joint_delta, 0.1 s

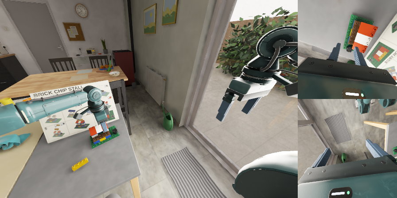R joints 30 111 -7 126 -60 98 -149, 274 -382 315, 0 0 -100, 0 100 0, 110. L joints 91 20 -99 71 94 -82 -20, 550 95 116, 0 0 -100, 95 32 0, 42. Torso joints 369. Base. Camera 114 -26 538, 80 -25 -54, -30 -95 0

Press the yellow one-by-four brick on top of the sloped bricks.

R499500501500500500500500 L503608496644485503556490 B500500500
